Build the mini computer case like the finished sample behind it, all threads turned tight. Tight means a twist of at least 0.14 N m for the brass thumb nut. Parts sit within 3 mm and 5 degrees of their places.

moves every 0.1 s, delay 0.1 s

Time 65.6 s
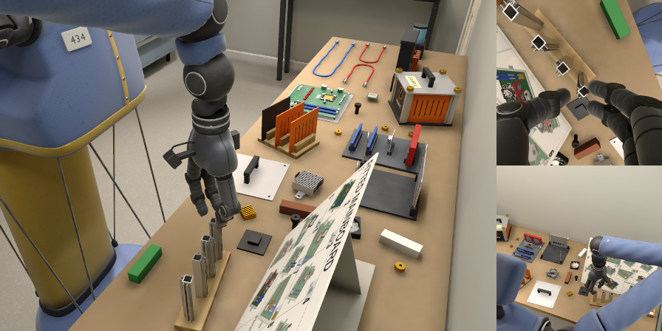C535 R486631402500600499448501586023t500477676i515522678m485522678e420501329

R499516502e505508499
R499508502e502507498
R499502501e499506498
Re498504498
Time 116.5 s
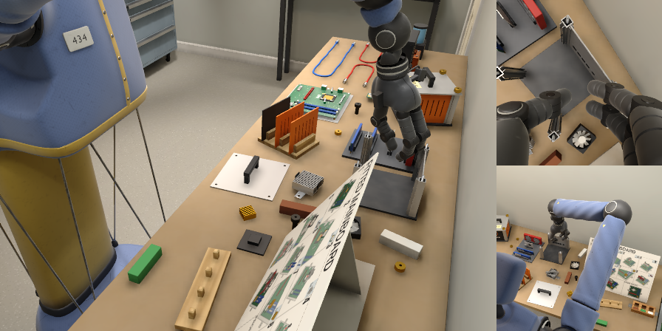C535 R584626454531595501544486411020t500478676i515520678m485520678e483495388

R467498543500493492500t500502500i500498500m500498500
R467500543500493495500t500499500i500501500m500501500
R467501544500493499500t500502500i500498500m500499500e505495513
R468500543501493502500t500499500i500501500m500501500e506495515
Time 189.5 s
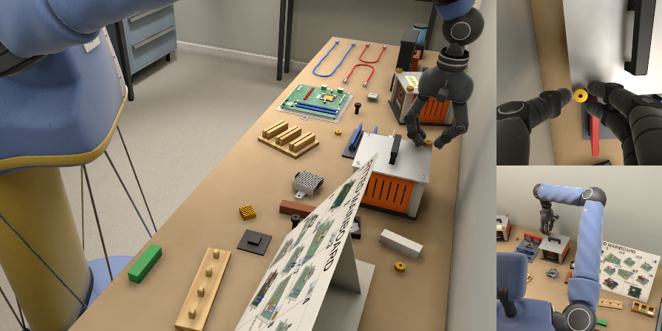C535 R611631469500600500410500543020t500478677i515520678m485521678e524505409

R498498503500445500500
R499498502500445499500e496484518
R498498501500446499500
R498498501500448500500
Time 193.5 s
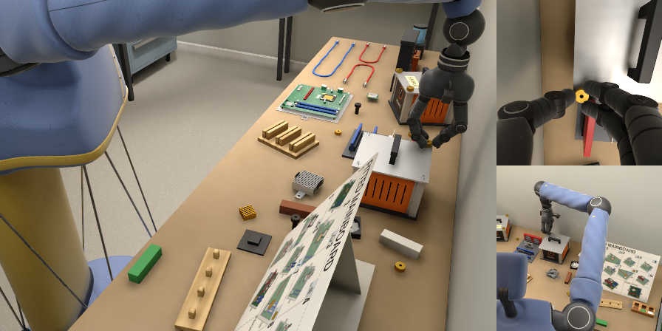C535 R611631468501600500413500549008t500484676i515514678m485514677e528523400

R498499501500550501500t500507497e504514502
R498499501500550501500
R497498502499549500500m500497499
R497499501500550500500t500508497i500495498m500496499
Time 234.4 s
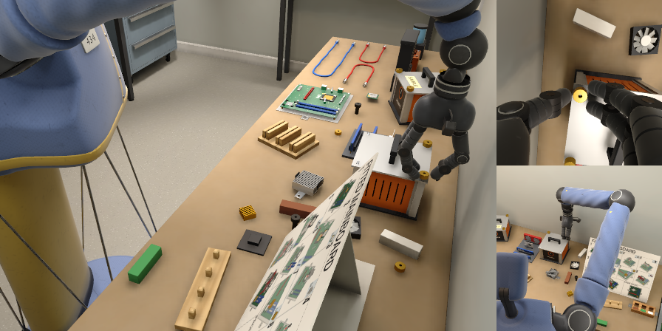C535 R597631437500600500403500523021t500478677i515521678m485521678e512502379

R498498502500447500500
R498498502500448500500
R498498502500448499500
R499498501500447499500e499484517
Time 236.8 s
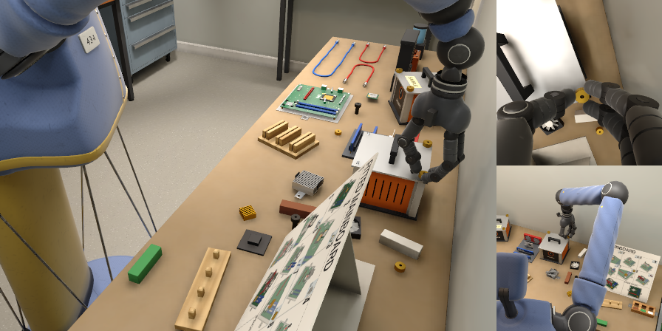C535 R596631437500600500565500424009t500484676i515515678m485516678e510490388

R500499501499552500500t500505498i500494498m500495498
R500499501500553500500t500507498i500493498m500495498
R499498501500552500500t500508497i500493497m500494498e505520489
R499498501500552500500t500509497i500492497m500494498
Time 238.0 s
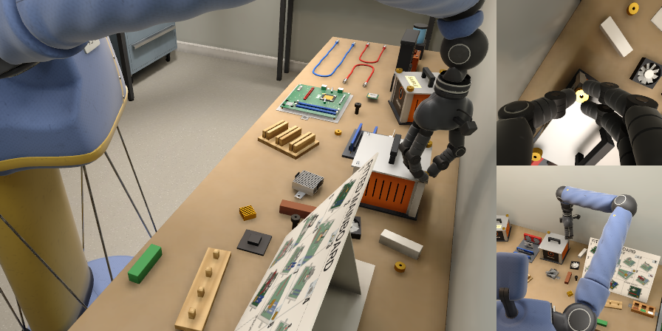C535 R597631437500600500400500495006t500484676i515513677m485513677e513511373

R498499501500550500500t500507497e504516496
R497499501500550500500i500496499m500499500
R497499501500550501500
R498499501500549501500i500497499e503515498
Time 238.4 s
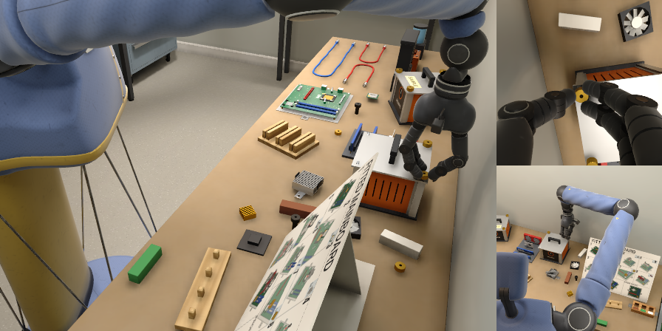C535 R597631436500600500424501564007t500484676i515513677m485513677e514517370

R498500501500549500500
R497499502499549500500t500506498
R497499502500549500500e503514498
R498500502500549500500
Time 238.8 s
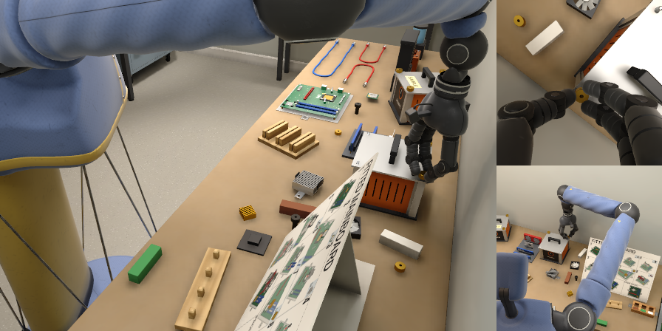C535 R597631436500600499486500599007t500484676i515513678m485514677e514523368

R497499502500550500500e502512498
R497499502500550500500
R498499503500550500500t500505498i500497499
R498499503500549500500e503509501
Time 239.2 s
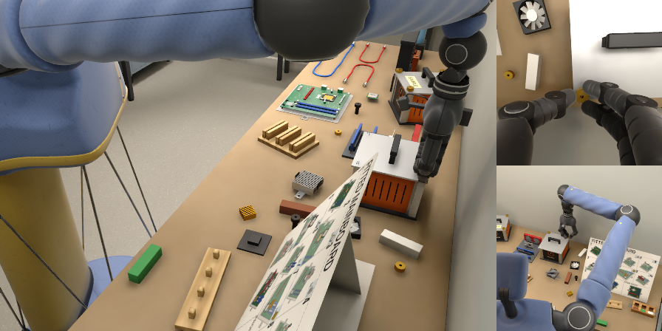C535 R596631436500600500555500583007t500485676i515514678m485514678e515527367

R498499503500547500500e502503502
R498499503499545500500
R498499502500544500500e501497503
R499499502500544500500e500493503
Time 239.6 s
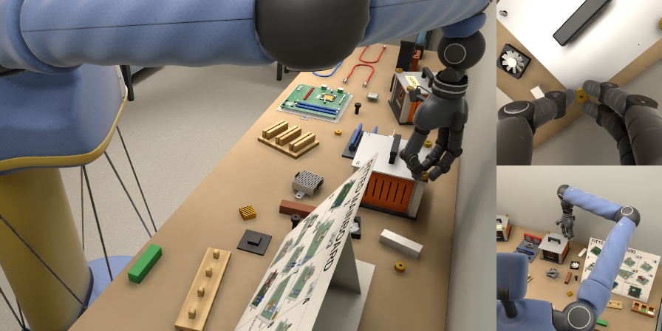C535 R596631437500600499596500529007t500485676i515514678m485514678e515529367

R499499502500542500500i500497499
R499499502500529500500t500501500i500499500m500499500e502503502
R499499501500510500500t500499500i500501500m500501500
R499498501500485500500t500498500i500502500m500502500e500493503
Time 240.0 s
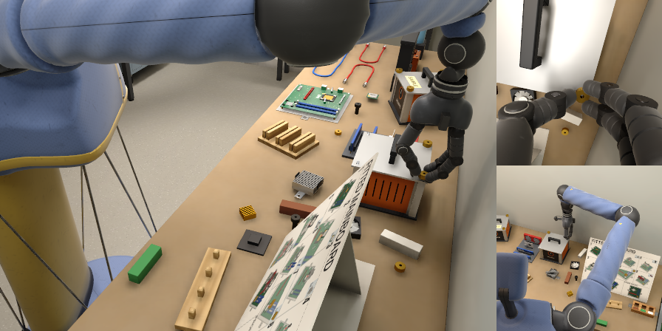C535 R596631437499600500596501473007t500485676i515514678m485514678e515528367

R499499500500464500500t500497500i500503500m500504500
R499498500500453499500t500496500i500504500m500505500e500490504
R499499500500450500500
R500497500500450500500
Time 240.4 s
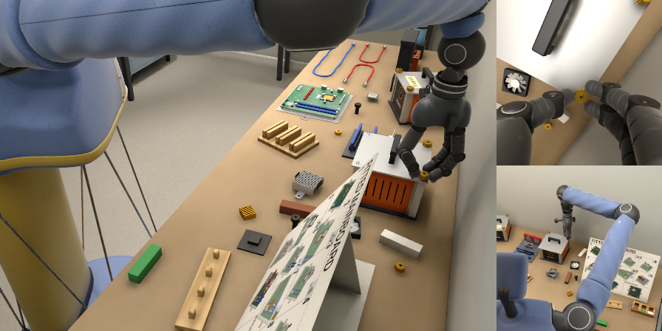C535 R596631437500600500599500515014t500481676i515517678m485518678e514524368

R500498500500449500500t500499500i500502500e500490506
R500498500500450500500t500499500
R500497501500449500500t500499500e500488507
R500498501500449500500
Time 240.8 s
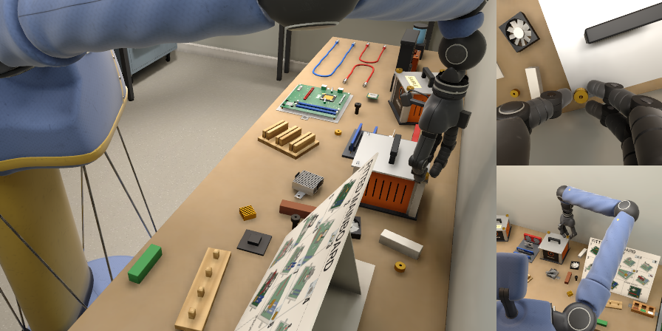C535 R596631436500600499563501577018t500479676i515520678m485520678e514519370

R500499501500449500500m500501500e500489507
R500499501500449500500
R500498502500449500500e500487509
R500498502500450500500
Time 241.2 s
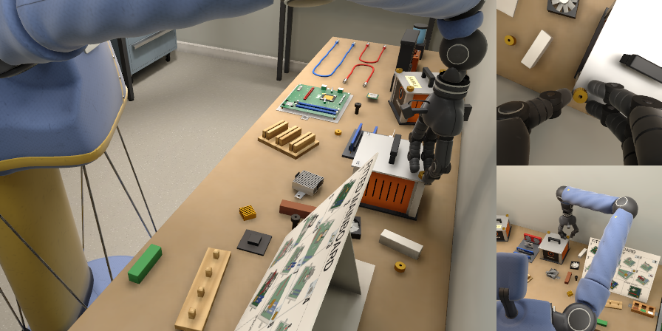C535 R597631436500600499493501600019t500479676i515520678m485520678e514513373

R499498502500450500500
R499498502500450500500e500489509
R500498502500448500500
R499498502500448500500e500486512
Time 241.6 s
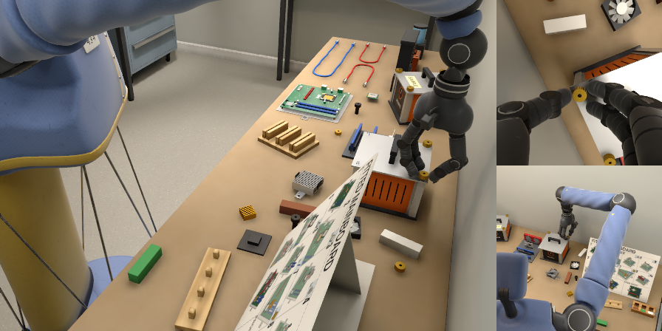C535 R597631437500600499427500569020t500479676i515520678m485521678e513507376

R499498502500447500500
R499498502501447500500e499485513
R499498502501447500500
R498498502500448500500
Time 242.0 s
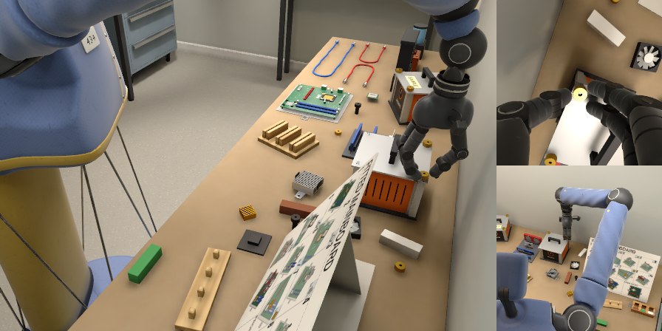C535 R597631437499600500400499498020t500479676i515520678m485521678e512499381

R498498502500448499500
R498499502500448500500e499485516
R498498501500447500500
R498498501500449500500
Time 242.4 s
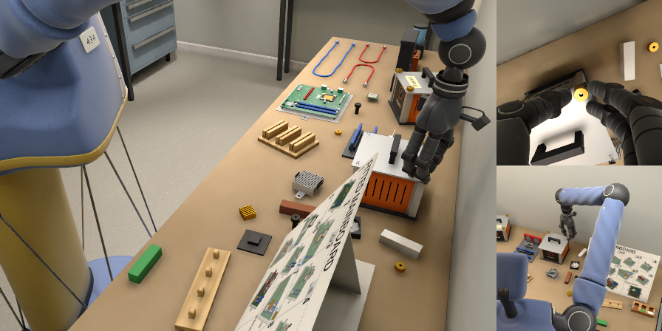C535 R597631437500600500430499429020t500479676i515520678m485521678e511492387

R498498501500450500500e500496507
R498498501500452500500e502502501
R498499500500453500500e502504498
R498499500500451500500e502504499
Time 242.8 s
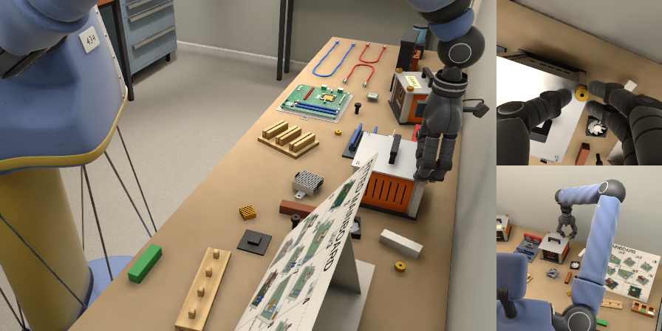C535 R596631437500600499495499400020t500478676i515520678m485521678e510488391

R498499500500451500500e502505499
R498498501500452500500e502504500
R499498501500466500500
R499498501500485500500
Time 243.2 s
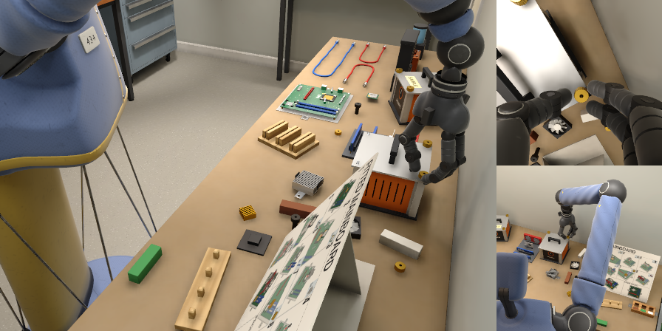C535 R596631437500600499562500421020t500478676i515520678m485521678e510488390

hold
R499498501500500500500
hold
R499499500e503509495
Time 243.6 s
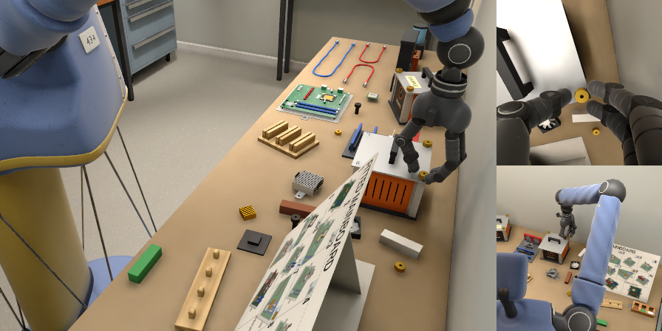C535 R596631437500600500572500430020t500478676i515520678m485521678e510487391

R498499500t500501500i500499500m500499500e503512490
R498499500501499500500t500504500i500495500m500496500
hold
R498499501500500500500t500504500i500495500m500496500
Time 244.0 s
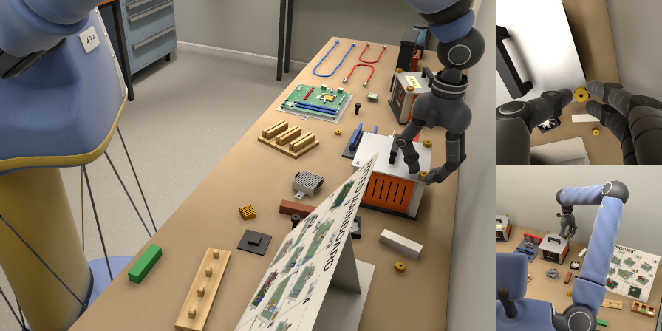C535 R596631437500600500572500431015t500481676i515518678m485519678e510489388

Rt500504500i500499500m500496500
Rt500499500i500500499m500496500
Rt500499500m500496500
R499499501m500496500
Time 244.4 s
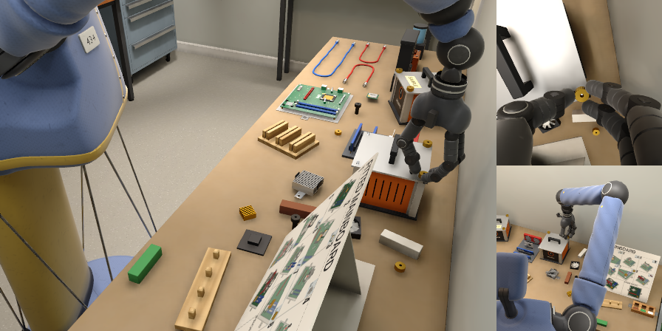C535 R596631437500600500572500431011t500482677i515518678m485514678e510489388

Rm500496500
Rt500507498i500496499m500496499
Rt500516493i500488496m500489495
Rt500525488i500481492m500482491
R499498501t500520490i500483493m500484492
Rt500515493i500487495m500488495
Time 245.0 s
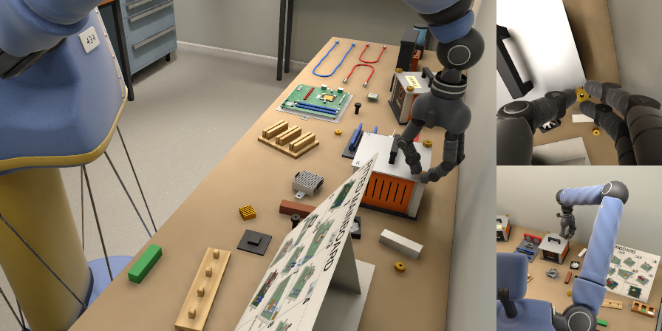C535 R596631437500600500572500431005t500486675i515515677m485510677e510490388

Ri500489496m500496498
R499501501500516500500t500509497i500488496m500494498e505515491
R499501501500537500500t500509496i500488495
R500502501500550500500t500510496i500487495m500493498
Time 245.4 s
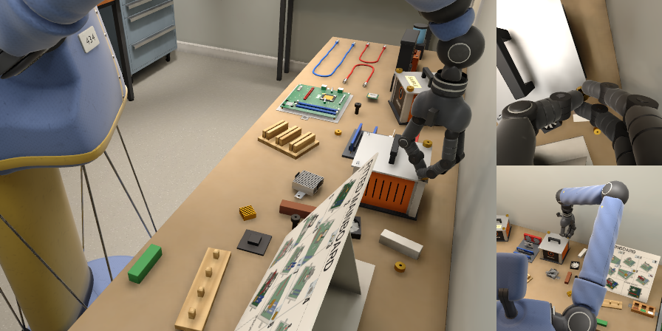C535 R596630437500600500566500425000t500494672i515513677m485504674e510491386

R500502501500554500500t500511495m500492497
R500502501500554500500t500511494i500486494m500492496
R500502501500554501500
R500502500500552501500t500513493i500485493m500491495
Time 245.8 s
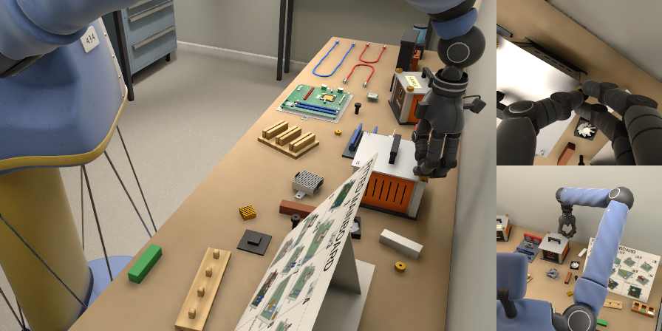C535 R596630437500600501497501400000t500494672i515513677m485503674e511499380

R499502500499552500500e505520493
R499502500499552500500
R499502500500552501500t500515492i500483493m500489495
R499502500500552501500e505520494
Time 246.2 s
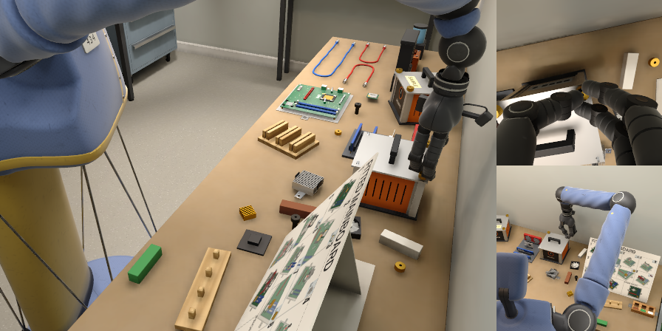C535 R597630437501600500430501429000t500494672i515512677m485503674e513506376

R498502499500552501500
R498502500500551501500
R498502500500552501500e504518495
R498502500500552501500
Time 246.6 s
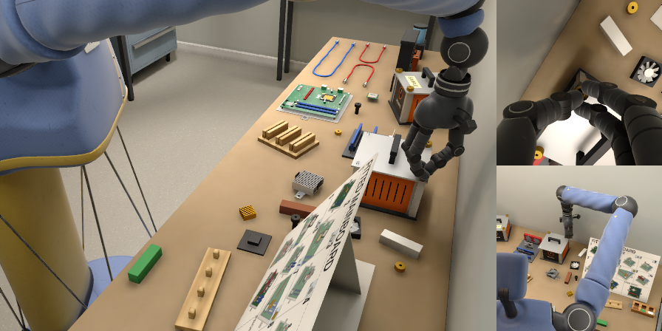C535 R597630437500600500400500496000t500494672i515512677m485503674e513513372

R498502500500552501500
R497502500500551500500e503518495
R497502500500553500500
R497502500500552501500
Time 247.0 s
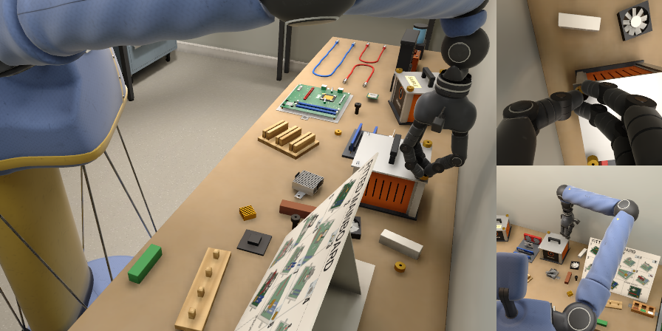C535 R597630436501600500424501565000t500494672i515512677m485503675e514519370

R497502500501552501500e502515496
R497502500501551500500
R497502500500550500500
R497502501500550501500
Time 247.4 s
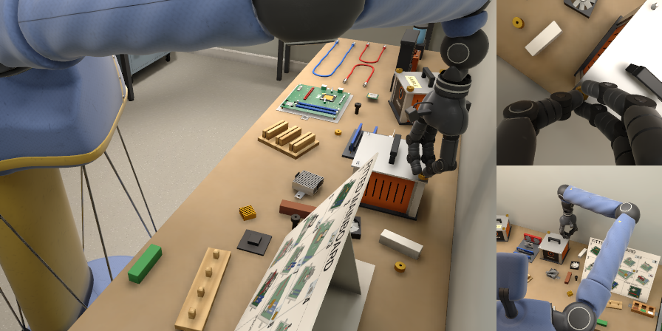C535 R597630436501600500489500599000t500494672i515512677m485503675e514523368

R497502501500551501500e502513498
R497502501500549500500
R497502501500547500500
R497502501500546500500e501507499
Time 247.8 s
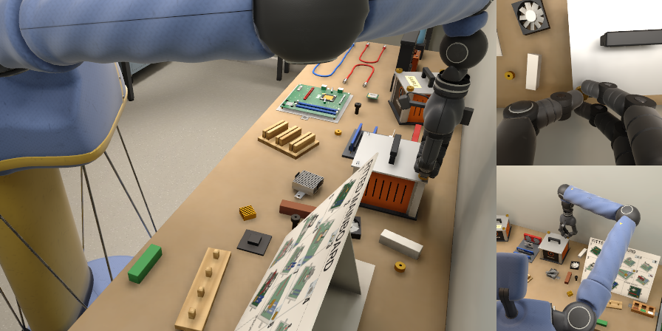C535 R596630436500600500556500583000t500494672i515512677m485503675e515528367

R497502501500547500500
R497502502500547500500e501501501
R498502502500543500500e499489503
R498502502500537500500e499480507
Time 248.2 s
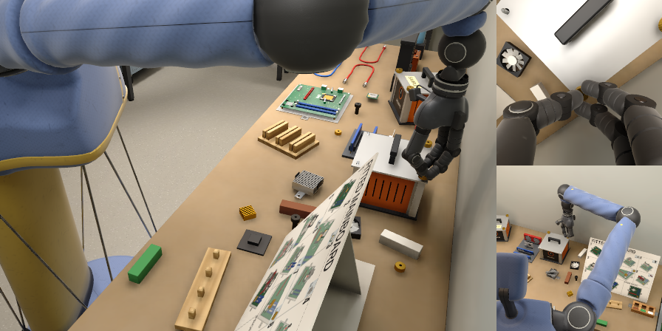C535 R596630436500600500595500531000t500494672i515512677m485503675e515529366

R498502501500527500500e499486505
hold
R498502501500505500500
hold
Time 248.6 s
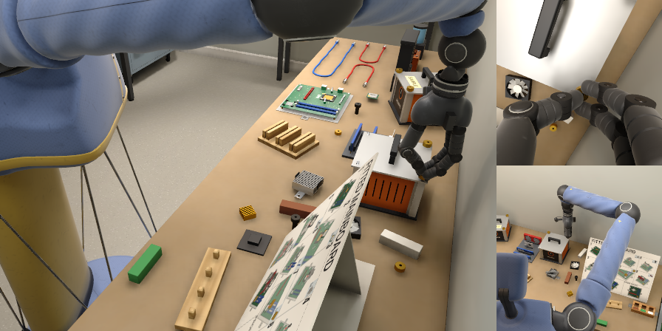C535 R596630436500600500600500496000t500494672i515512677m485504675e514522368

hold
R499500501499501500500t500513493i500486493m500491495e502498504
R499498501499500500500t500501499i500496497m500502500e501493505
Rt500488503i500506500m500514503e501496504
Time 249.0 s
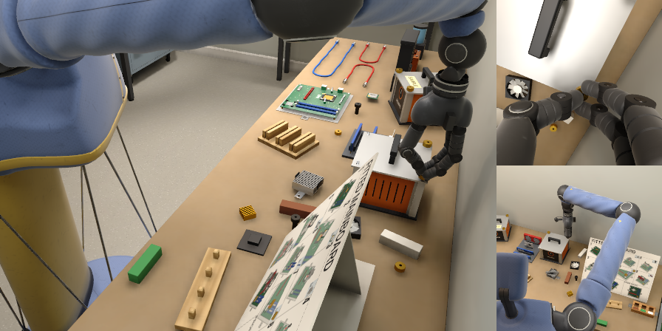C535 R596630436500600501600500496000t500494672i515512677m485504675e514521368

R499497501t500488504i500505501
R499492501t500479505i500512501m500522504e500495503
R501487501i500513501m500524504e499488505
R501480501t500493501i500511501m500523504e498482507
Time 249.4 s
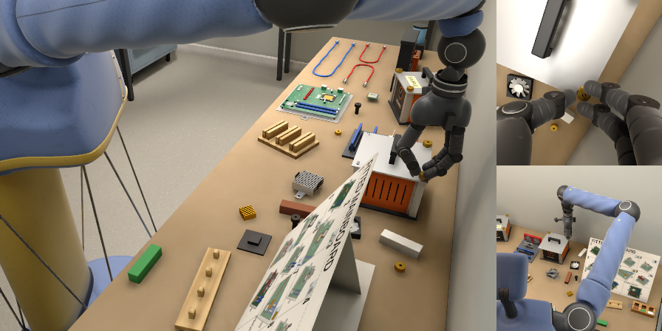C535 R595630436499600500600501497010t500481676i515517678m485510675e513519369

R501476500499500498500t500499500m500519503e496481505
R500482497499495497500t500502500i500499500m500509502e495488499
R499496492499488496500i500496500m500496500e495498493
R500503486499479495500i500495499m500491499e492500487
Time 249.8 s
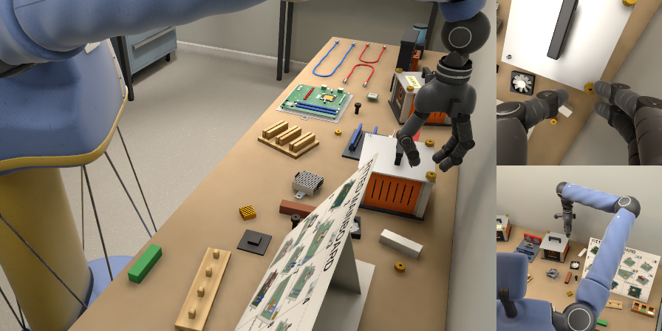C535 R596623436501600500600499500034t500474677i515528679m485533679e511511370

R501505483498471493500e489504480
R500505479496463491500m500495499
R499507475494457491500i500499500
R497509473492454491500
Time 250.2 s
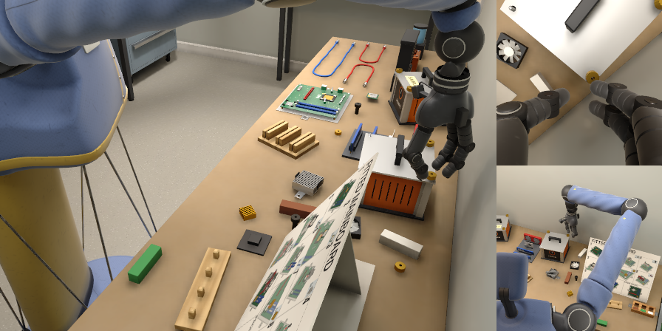C535 R597626429511599499591490539026t500476677i515524678m485524678e506511362

R496512475491454493500e484500479
R494514475489454495500e486497484
R492515477488454497500e488497487
R489517478489454501500e491499490
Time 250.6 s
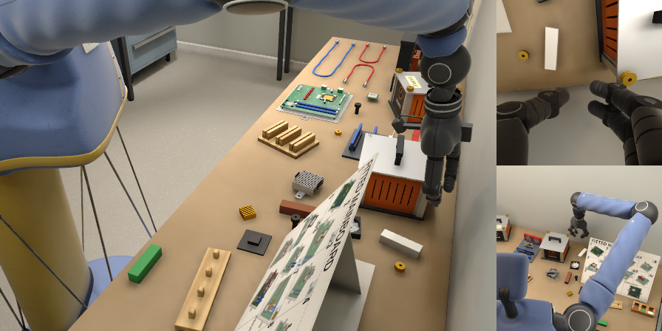C535 R596631417522598498545492589025t500476677i515523678m485523678e499510353

R487517479489453504500e493498493
R484519480490453506500e496499496
R482519481492453507500e498498499
R481518482494455509500
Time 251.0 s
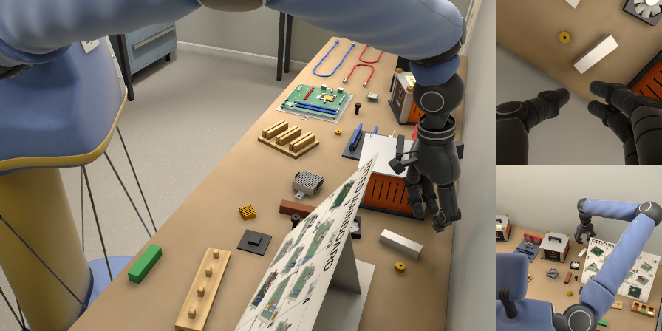C535 R591640408520598497477507597025t500476677i515523678m485523678e495508349

R481517484495456510500
R482516486497460510500e504514497
R484514489498466508500e502528488
R486512491499475506500e501531486
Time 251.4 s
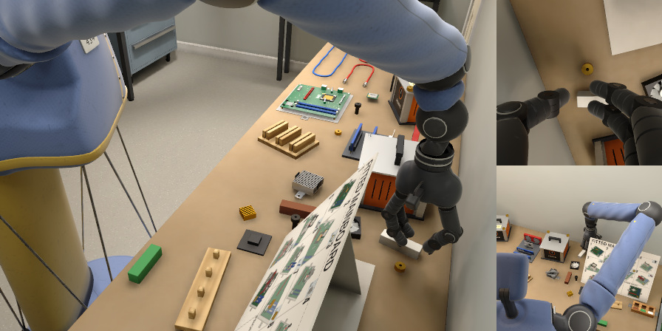C535 R583647400507600499423506564025t500476677i515523678m485523678e495509349

R489509494500482505500e502526490
R494504498500490503500e502519494
R498502500500496501500e502515496
R499500501e502510498
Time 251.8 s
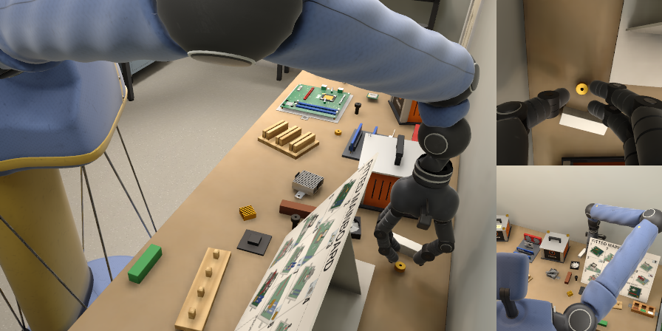C535 R579652397500600500408500539025t500476677i515523678m485523678e495519344

hold
hold
hold
R498507502e503514498
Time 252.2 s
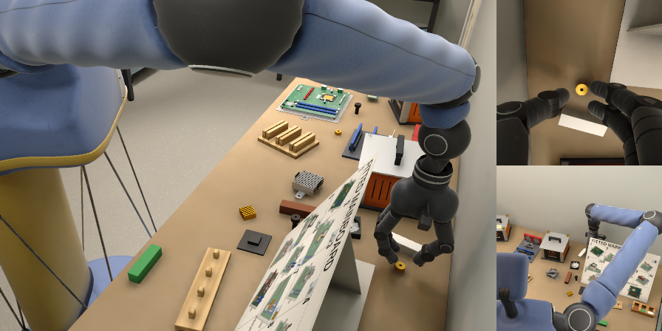C535 R579652397500600500408500539025t500476677i515523678m485523678e495520343

R498515502e504524496
R498518501e504522497
R499514501t500504500i500496500m500496500e504516499
R499507501t500505500i500495500m500495500e503509500
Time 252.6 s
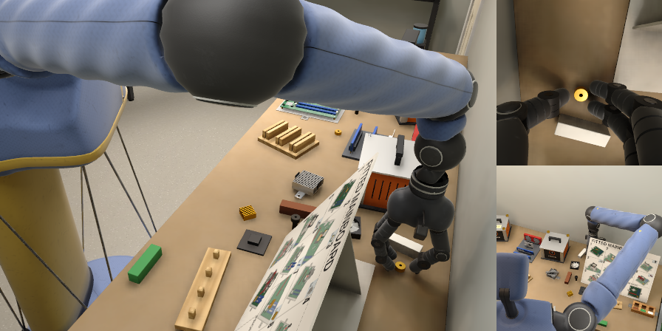C535 R578659397500600500408500539025t500476677i515523678m485523678e495527342

Rt500505500i500495500m500495500
Rt500505500i500495500m500495500
Rt500505500i500495500m500495500
Rt500503499i500498499m500498499
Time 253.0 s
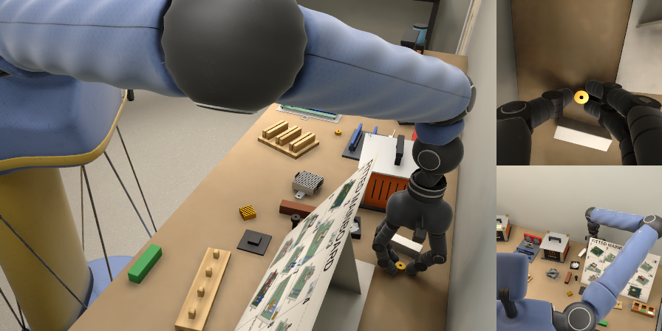C535 R578660397500600500408500539013t500481677i515517678m485517678e496528341

Rt500507497i500496498m500496498
Rt500510496i500494497m500493497
hold
R499494501
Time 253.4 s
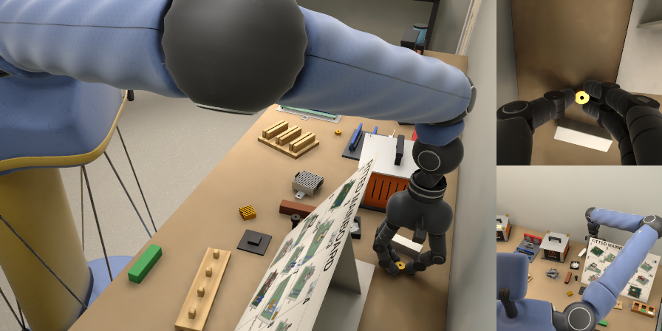C535 R578660397500600500408500539009t500484676i515515677m485516677e496528341

R499489502500499500500
R500486506500493500500
R501485511500485500500
R502482518500476500500e507499508
